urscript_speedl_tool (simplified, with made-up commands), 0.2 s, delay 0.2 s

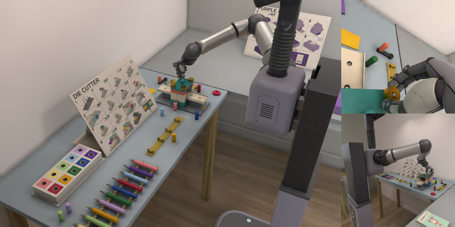R 52 882 1515, 0 100 0, -36 0 93, 17, tips 12 24 104, 20 52 105, 5 55 106, -8 34 54. Base. Camera 1007, 0 59 81, 100 0 0

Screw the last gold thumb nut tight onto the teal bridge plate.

speedl(in_tool([0.001, 0.006, 0.001, 0.00, 0.00, 1.07]), a=5)
rq_move(254)
set_thumb([0.007, 0.021, -0.013])
set_index([-0.002, -0.013, -0.004])
set_middle([-0.002, -0.016, -0.010])
set_ring([0.000, 0.000, -0.007])
set_base([0.000, 0.000, 0.00])
